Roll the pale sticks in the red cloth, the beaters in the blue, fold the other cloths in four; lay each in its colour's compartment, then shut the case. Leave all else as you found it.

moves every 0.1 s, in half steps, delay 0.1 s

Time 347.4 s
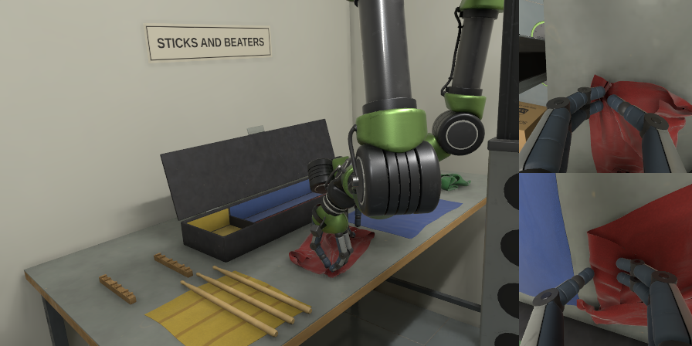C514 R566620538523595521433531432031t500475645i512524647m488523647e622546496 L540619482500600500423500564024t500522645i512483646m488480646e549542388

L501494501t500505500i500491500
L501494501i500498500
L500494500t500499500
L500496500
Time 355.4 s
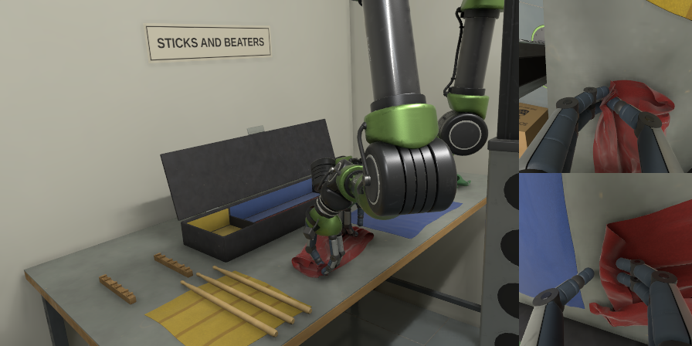C514 R569620540523595521433531432032t500475645i512523647m488524646e624547496 L536619478500600500423500564000t500508646i512497647m488496647e552540384

R515502508 L484498479
R516500509 L486500481
R516500509500500500500 L486500481
R516500509 L486500481
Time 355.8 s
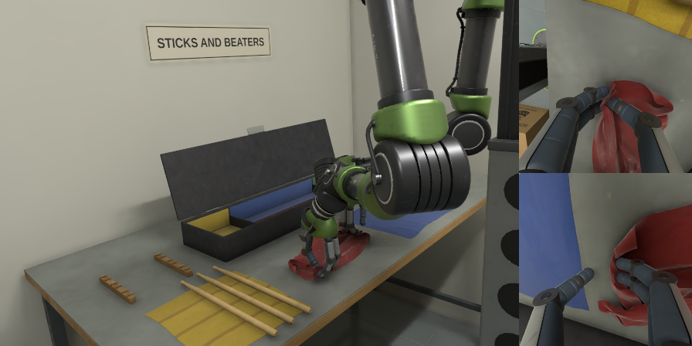C514 R571620542523595521433531432031t500475645i512523646m488524646e626547495 L532619474500600500423500564000t500508646i512497647m488496647e555539381

R515502508 L486498481
R515502508 L484498479
R515500508 L484498479
R516500509 L484498479
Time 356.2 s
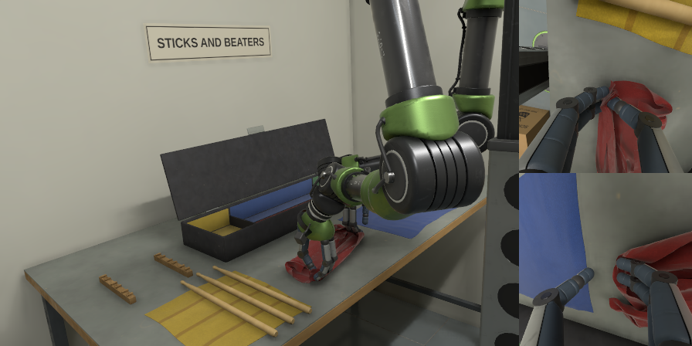C514 R573620543522595521433530432032t500475645i512525647m488523646e628547495 L530619471500600500423500564000t500508646i512497647m488496647e558538379

R516502509 L484498479
R515502511 L484498479
R514502509 L486500481
R512502508 L487500482
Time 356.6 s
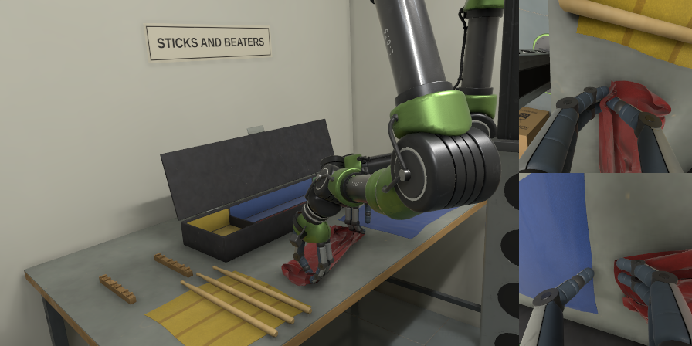C514 R576620545522595521433530432032t500475645i512524646m488525647e629547495 L527619468500600500423500564000t500508646i512497647m488496647e562537377

R512502505i500499500m500498500 L490500485
R508502503
hold
hold
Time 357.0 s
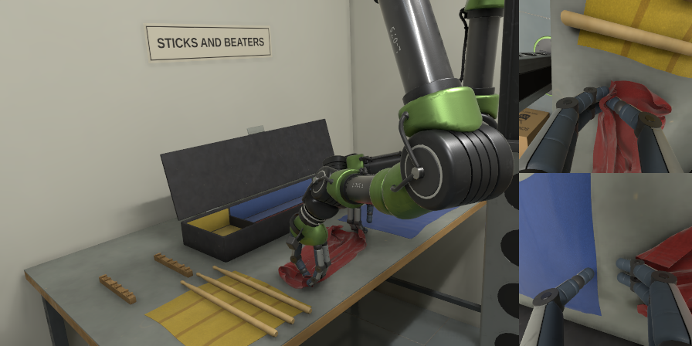C514 R577620545523595521433531432031t500475645i512523646m488523646e630547494 L526619466500600500423500564000t500507646i512497647m488496647e564536377

hold
hold
Ri500501500
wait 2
R503484500497500503500
R503470500495500507500
R503470500
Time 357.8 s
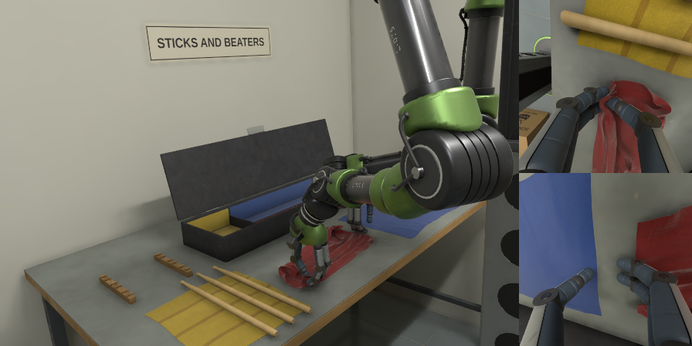C514 R577619545522595520433530432031t500475645i512524646m488523646e631547494 L526619466500600500423500564000t500507646i512497647m488496647e564536377

L503498500
hold
hold
L500500500
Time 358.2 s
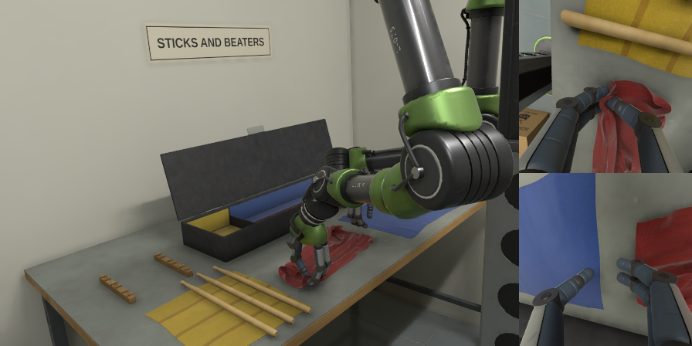C514 R577616545520596519432528432031t500475645i512524646m488523647e632547494 L526619466500600500423500564000t500507646i512497647m488496647e564536377

hold
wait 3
R500496497497494500500t500494500i500506500m500507500
R499494496494486502500
R498490491490476504500
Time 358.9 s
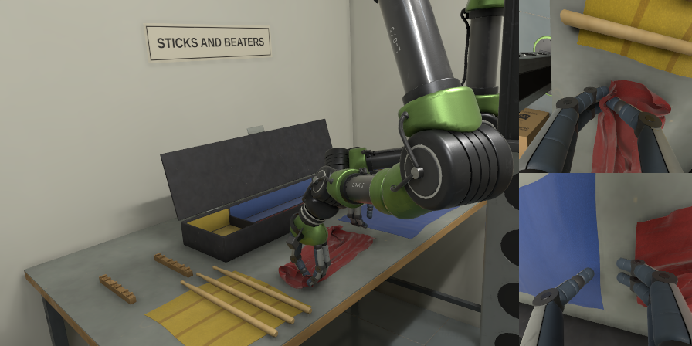C514 R577616545520596519433527431033t500474646i512525646m488524647e633547494 L526619466500600500423500564000t500507646i512497647m488496647e564536377

R495486488487468503500
R495484486487462503500
R494482487486460505500
R495486486486460505500
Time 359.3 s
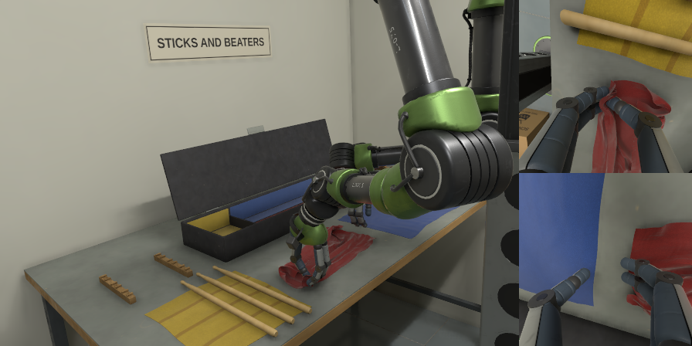C514 R576614543515598515447520417044t500469646i512530647m488530647e639547491 L526619466500600500423500564000t500507646i512497647m488496647e564536377

R494486487487460503500
R495492486489460502500
R494496484491460502500
R497500484493460504500
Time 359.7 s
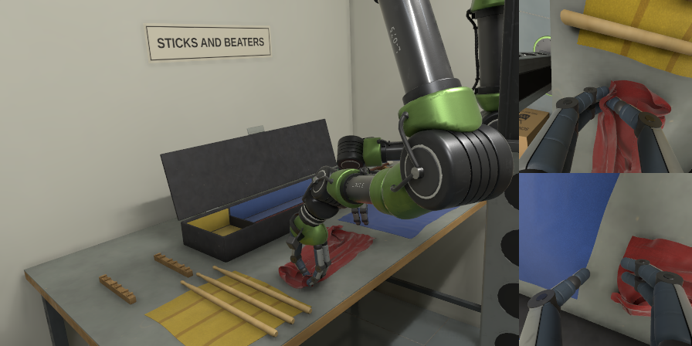C514 R575612541510599510468513406044t500469646i512530647m488530647e644546489 L526619466500600500423500564000t500507646i512497647m488496647e564536377

R495502483494458502500
R497502484494458502500
R495502486496458501500
R497504484494458502500
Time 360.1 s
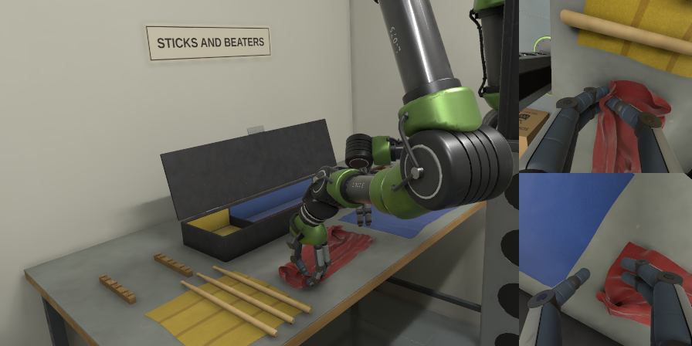C514 R574612538507599508492509401044t500469646i512530647m488530647e649545488 L526619466500600500423500564000t500507646i512497647m488496647e564536377

R495504486494458502500
R497504484494458502500
R497502484496458504500
R497502484496458504500
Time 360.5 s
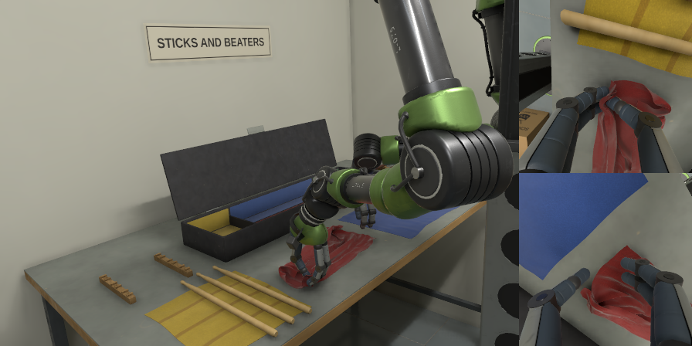C514 R573613536504600506517505402044t500469646i512530647m488530647e654544486 L526619466500600500423500564000t500507646i512497647m488496647e564536377

R497502484494458502500
R495502486496460501500
R494504484496460501500
R494504484494458502500
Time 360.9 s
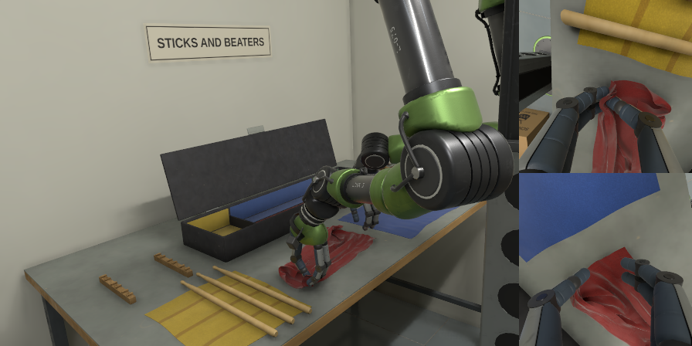C514 R572613533502600504538503408044t500469646i512530647m488530647e657543484 L526619466500600500423500564000t500507646i512497647m488496647e564536377

R495504486494458502500
R497506487494458502500
R497512487496462501500
R496520490497470503500
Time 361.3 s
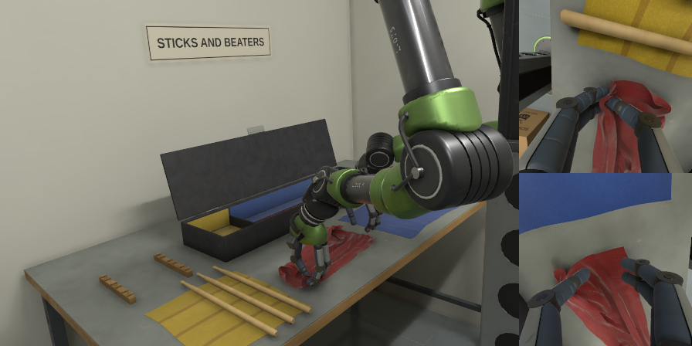C514 R571614531501600502560501420044t500469646i512530647m488530647e659542482 L526619466500600500423500564000t500507646i512497647m488496647e564536377

R498526494499482501500
R500528497499490501500
R500524500
R500520500
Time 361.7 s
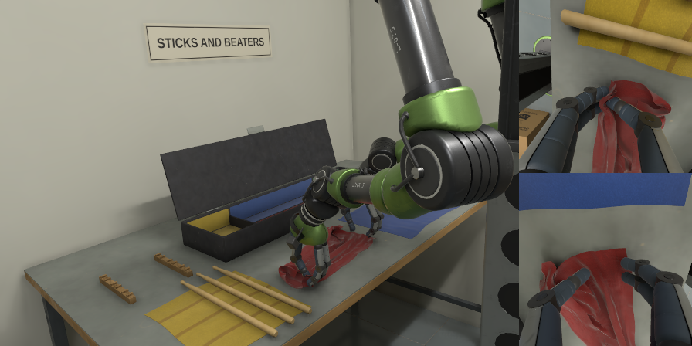C514 R570618529500600500570500429044t500469646i512530647m488530647e659542481 L526619466500600500423500564000t500507646i512497647m488496647e564536377

R500516500
R500514500
R501512499
hold
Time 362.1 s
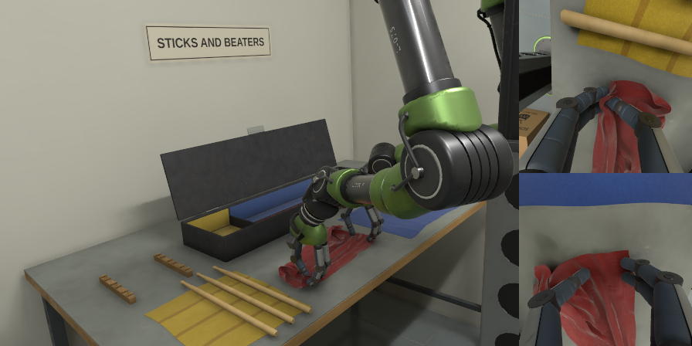C514 R570621529500600500571500429044t500469646i512530647m488530647e658542481 L526619466500600500423500564000t500507646i512497647m488496647e564536377

hold
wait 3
Rt500505500i500496500m500495500
hold
Rt500505500i500496500
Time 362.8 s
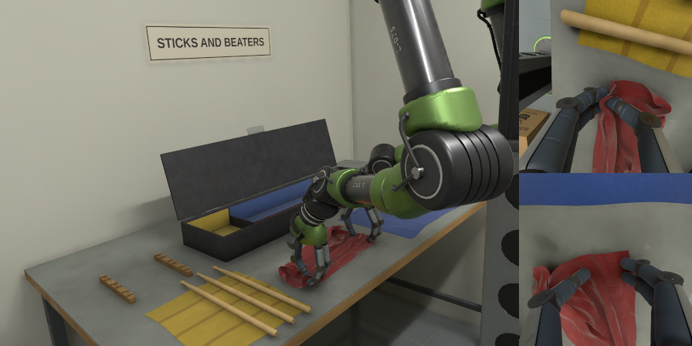C514 R570622529500600500571500429040t500471645i512529646m488528646e658542482 L526619466500600500423500564000t500507646i512497647m488496647e564536377

Rt500505500i500496500m500496500
Rt500505500i500496500m500496500
Rt500505500i500496500m500496500
Rt500505500i500496500m500496500
